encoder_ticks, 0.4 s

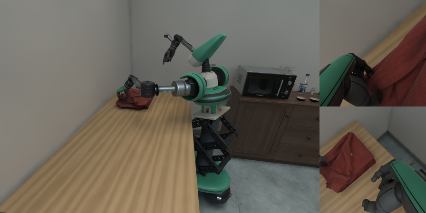R joints 128 27 -70 92 104 -97 114, 461 35 1167, -22 64 -73, 76 -36 -54, 27, tips 15 18 124, 15 76 125, 6 43 74, -10 40 66, -21 39 59. L joints 105 63 -96 92 57 -67 65, 637 370 857, 1 0 -100, -88 -47 -1, 23, tips 15 -19 124, 16 -70 125, 7 -44 71, -9 -40 62, -21 -39 56. Torso joints 162. Base. Camera -498 1199 1434, 59 -69 -42, -75 -66 4
3502,2358,1252,3098,3235,949,3347,27,15,18,124,15,76,125,6,43,74,-10,40,66,-21,39,59,3244,2761,961,3091,2701,1283,2792,23,15,-19,124,16,-70,125,7,-44,71,-9,-40,62,-21,-39,56,162,0,0,2048

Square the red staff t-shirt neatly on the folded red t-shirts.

3503,2355,1251,3095,3235,949,3345,27,15,18,124,15,77,125,6,43,74,-10,40,65,-21,39,59,3238,2763,960,3091,2698,1292,2794,21,15,-20,124,16,-69,125,7,-44,71,-10,-41,63,-21,-40,57,162,0,0,2048
